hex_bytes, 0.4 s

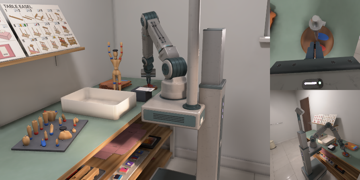R 92 505 1998, 4 87 49, 100 0 -8, 4. Base. Camera 564, -1 27 96, 100 3 0

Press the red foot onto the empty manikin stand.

7A98048A7800800800FFF800800800
